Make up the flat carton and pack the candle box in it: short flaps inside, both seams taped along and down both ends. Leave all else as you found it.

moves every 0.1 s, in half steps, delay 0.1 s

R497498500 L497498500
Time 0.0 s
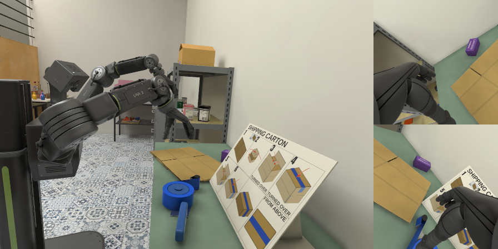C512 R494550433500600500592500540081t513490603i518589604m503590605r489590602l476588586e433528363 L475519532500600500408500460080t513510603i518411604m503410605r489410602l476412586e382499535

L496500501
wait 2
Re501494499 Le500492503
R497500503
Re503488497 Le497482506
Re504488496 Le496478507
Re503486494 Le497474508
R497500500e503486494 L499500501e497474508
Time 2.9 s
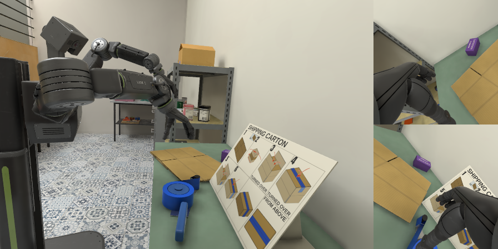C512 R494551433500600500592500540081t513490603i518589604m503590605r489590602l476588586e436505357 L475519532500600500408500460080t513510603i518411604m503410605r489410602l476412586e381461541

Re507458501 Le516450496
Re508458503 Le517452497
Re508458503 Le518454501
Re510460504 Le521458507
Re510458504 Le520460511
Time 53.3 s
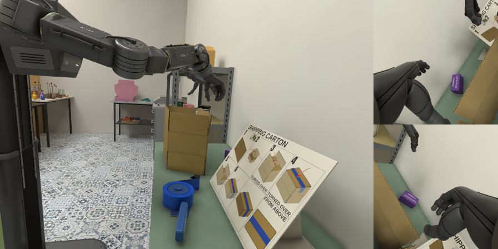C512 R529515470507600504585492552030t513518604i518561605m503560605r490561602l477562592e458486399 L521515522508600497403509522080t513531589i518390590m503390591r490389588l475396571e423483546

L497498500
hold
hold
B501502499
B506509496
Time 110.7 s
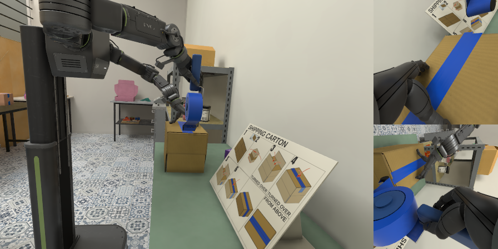C512 R509500444572569502490507599016t516521604i517551605m502549602r491541598l478534585e435467363 L499556507499600492404501530080t513532588i517390589m503387588r490389587l474395570e440489579

Re500544506 Lm501507505
Re500552506 Lt498499500m501507505
Re500558508 Lm501508505
Re501570516 Lt498499501m501508506
Re502576521 Lt499499501m501509506
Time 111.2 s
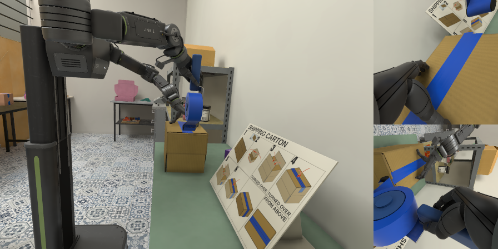C512 R509500444572569502490507599016t516521604i517551605m502549602r491541598l479534585e435474364 L499556507499600492404501529080t513532588i517390589m503387589r490389587l474395570e440489579

Re500582525
Re500586531 Lm501510506
Re502596544
Re503604557
Re503596559 Lm501511506
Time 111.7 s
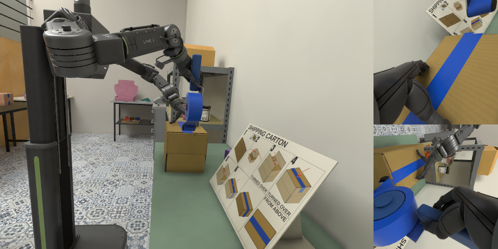C512 R509500444572569503489507599016t516521604i517551605m502549602r491541598l478534585e435490369 L499556507499600492404502529080t513531589i517390589m503387590r490389587l474395570e440489579

hold
Lm501512507
hold
R499496501 Lm501512507
Lm501513507
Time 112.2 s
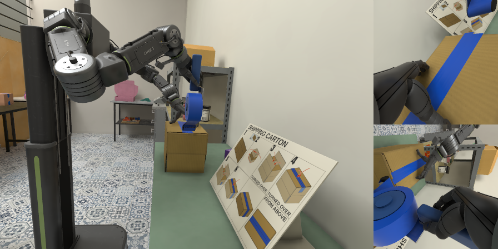C512 R509501444572569502490507599016t516521604i517551605m502549602r491541598l478534585e435502376 L499556507499600492404502529080t513531589i517390589m503388590r490389587l474395570e440489579

hold
R500508497503500500500
R500544486514500503500 Lm501513507
R501582473527500504500e432542489 Lm501514507
R503612463535500504500
R503618463538500504500
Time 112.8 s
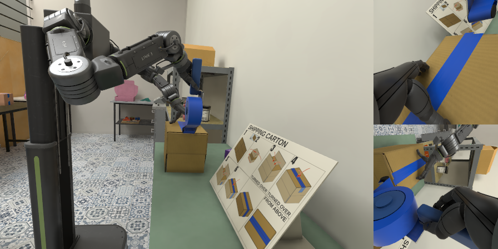C512 R509506443571570507490501599016t516521604i517551605m502549602r491541598l478534585e430505375 L499556507500600492404502529080t513531589i517390589m504388590r490389587l474395570e440489579

R501608476533502504500 Lt499499502m500514507
R499586490530506504500 Lm500515507
R497554500530518507500
R497528503535530510500
R497510503540538514500
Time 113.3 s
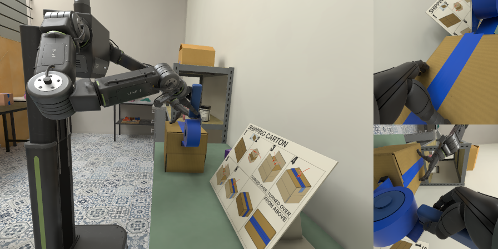C512 R510526438570568522492477597016t516521604i517551605m503549602r491541598l478534585e417515377 L499556506499600492404502529080t513531589i517390589m503388590r490389587l474395570e440489579

R497500503542542514500
R497496506545542514500t499527491i500495498 Lt498499500m501515507
R497496506544540513500t501529491i500498499m501492496l507497497
R497496506531528508500t504530491m501494496l507496496
Rt506530492i500498499m500495497l506496496 Lm501515507
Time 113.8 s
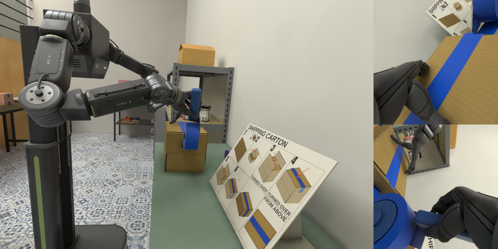C512 R510528438570569521520453586018t510514604i518545603m503546601r491540598l478535586e409521381 L499556506499600492404502530080t512531589i517390589m503389590r490389587l474395570e440489579

Rr500499499l505496497 L493512501500500506500t500499501
Rt508530492m500495497l504494496 Lt501499501m502514507
R497494508
Rm501494496l504493495 Lt502499501
R492488514501500499500m501493496 Lm502513507
